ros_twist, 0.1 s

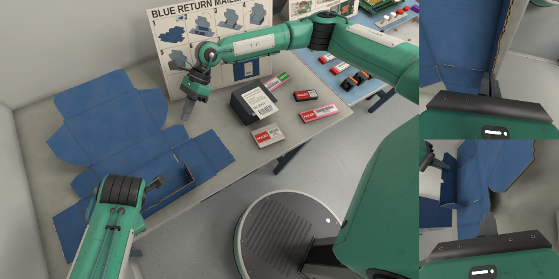R 636 -7 63, -7 72 -69, 83 -33 -44, 0. L 553 340 57, 10 24 -97, -93 37 0, 2. Base. Camera 345 280 690, 25 -38 -89, -82 -58 2

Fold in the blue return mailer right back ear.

right_twist: {linear: {x: -0.013, y: 0.081, z: -0.085}, angular: {x: 0.01, y: 0.03, z: -0.09}}
right_gripper: {position: 0.030}
left_twist: {linear: {x: 0.000, y: 0.000, z: 0.000}, angular: {x: 0.00, y: 0.00, z: 0.00}}
left_gripper: {position: 0.000}
cmd_vel: {linear: {x: 0.000, y: 0.000}, angular: {z: 0.00}}
